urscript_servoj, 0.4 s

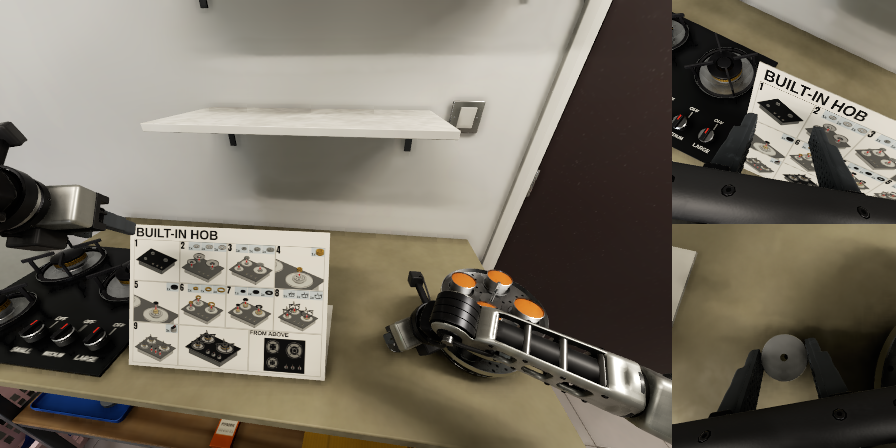R joints 28 50 -51 116 -146 68 40, 448 -198 41, 48 13 -87, 26 -96 0, 43. L joints 94 72 -79 120 -115 73 50, 507 303 326, 71 1 -71, 0 -100 -1, 53. Torso joints 464. Base. Camera 129 -13 540, 84 -12 -53, -14 -99 0
servoj([0.4936, 0.8755, -0.8981, 2.0168, -2.5486, 1.1933, 0.6907]) # right
rq_move(156) # right
servoj([1.6422, 1.2570, -1.3777, 2.0882, -2.0143, 1.2659, 0.8779]) # left
rq_move(132) # left
set_torso([0.464])
set_base([0.000, 0.000, 0.0000])

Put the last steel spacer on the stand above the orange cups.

servoj([0.5980, 0.9276, -0.8343, 2.1210, -2.3828, 1.3131, 0.6316]) # right
rq_move(179) # right
